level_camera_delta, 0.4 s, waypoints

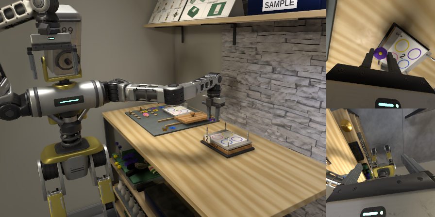R -344 120 817, 0 100 0, -89 0 -46, 110. L 242 453 1271, -1 100 1, 72 1 -69, 37. Base. Camera 571, -1 29 96, 100 4 0

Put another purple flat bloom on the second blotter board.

R500500500 L588510409500489499498 B500500500
